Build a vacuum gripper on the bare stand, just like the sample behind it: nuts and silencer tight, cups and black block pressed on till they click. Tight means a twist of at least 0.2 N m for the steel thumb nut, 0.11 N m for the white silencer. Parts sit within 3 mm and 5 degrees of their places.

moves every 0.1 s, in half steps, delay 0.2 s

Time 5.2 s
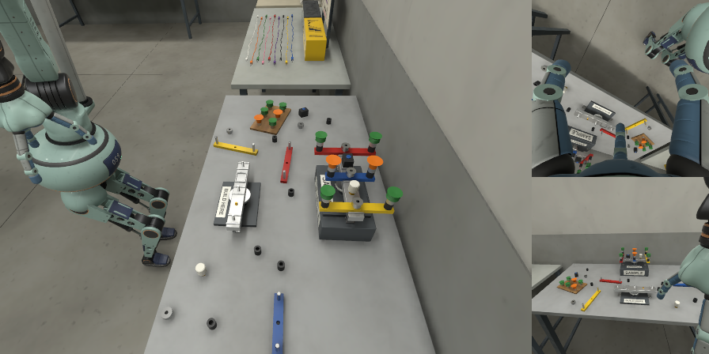C546 R372603371500600500497500600142t500418647i571541647m429541647e336524448

hold
B503499499
B510496498
B520491496
B530487494
B538483492
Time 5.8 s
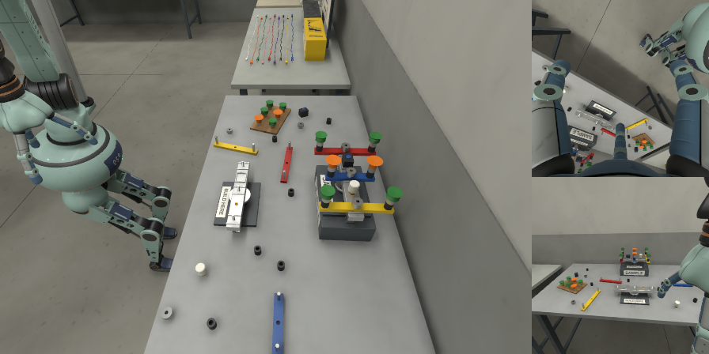C546 R375603369500600500497500600142t500418647i571541647m429541647e340524447

B545479490
B552476489
B556475488
B559474487
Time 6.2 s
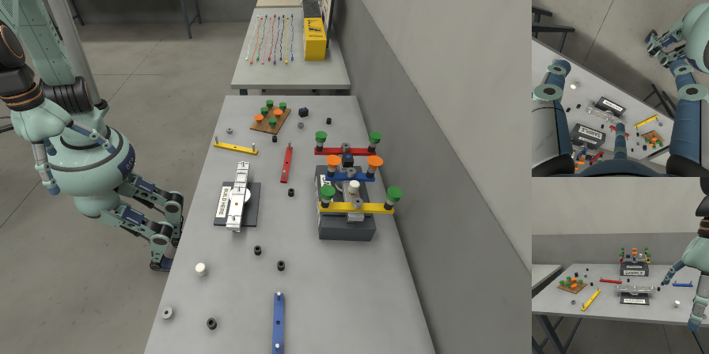C546 R392603359500600500500500600142t500418647i571541647m429541647e360524438

B560473487
B559474488
B557475488
B553476488
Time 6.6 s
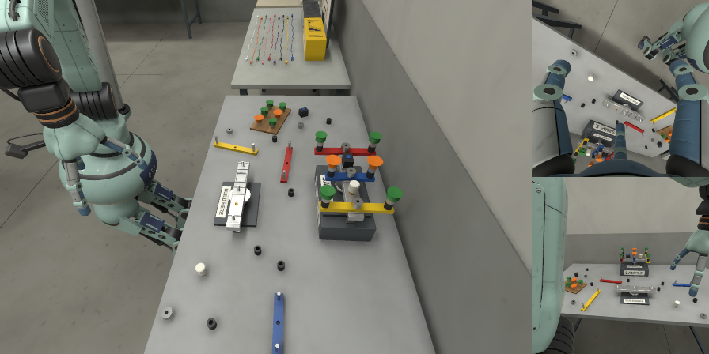C546 R415603345500600500504500600142t500418647i571541647m429541647e385524426

B548478489
B541481491
B533485493
B525489495
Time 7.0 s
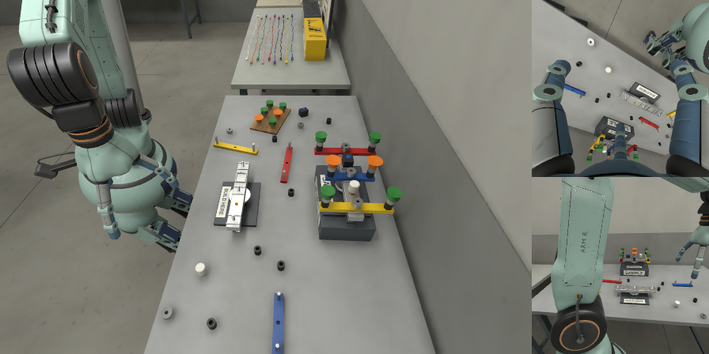C546 R434603333499600501507499600142t500418647i571541647m429541647e406524414

B514494497
B505498499
hold
hold
